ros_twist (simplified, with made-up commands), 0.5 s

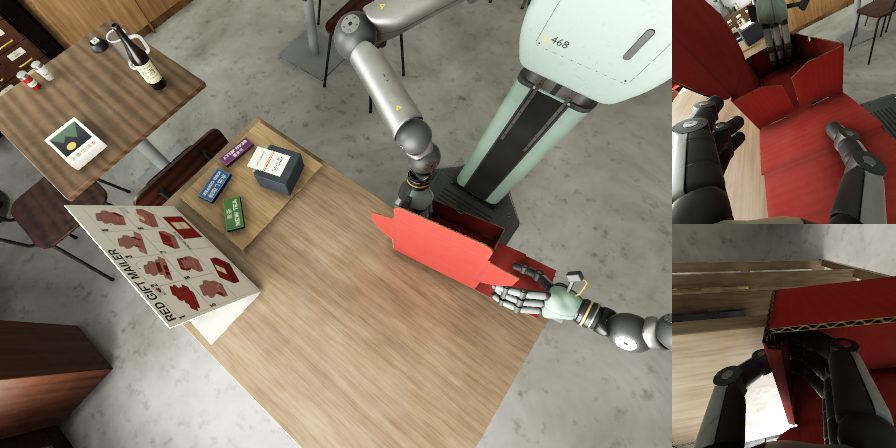R 492 -110 36, 23 18 -96, -9 98 16, 4, tips 0 -11 144, 23 10 143, 0 10 145, -23 11 145. L 499 182 95, 3 -91 -41, -89 17 -43, 97, tips 0 60 145, 23 -75 146, 0 -55 147, -23 -55 147. Base. Camera 865 -19 894, -24 -28 -93, -64 77 -6

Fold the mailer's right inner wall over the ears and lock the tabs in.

right_twist: {linear: {x: 0.000, y: 0.000, z: 0.000}, angular: {x: 0.00, y: 0.00, z: 0.00}}
right_gripper: {position: 0.000}
right_thumb: {thumb_x: 0.000, thumb_y: 0.003, thumb_z: -0.003}
right_index: {index_x: 0.000, index_y: 0.000, index_z: 0.000}
right_middle: {middle_x: 0.000, middle_y: 0.000, middle_z: 0.000}
right_ring: {ring_x: 0.000, ring_y: 0.000, ring_z: 0.000}
left_twist: {linear: {x: 0.008, y: -0.011, z: 0.056}, angular: {x: 0.23, y: -0.64, z: -0.32}}
left_gripper: {position: 0.067}
left_thumb: {thumb_x: 0.000, thumb_y: -0.016, thumb_z: -0.001}
left_index: {index_x: 0.000, index_y: 0.000, index_z: 0.000}
left_middle: {middle_x: 0.000, middle_y: 0.035, middle_z: 0.000}
left_ring: {ring_x: 0.000, ring_y: 0.034, ring_z: 0.000}
cmd_vel: {linear: {x: 0.000, y: 0.000}, angular: {z: 0.000}}
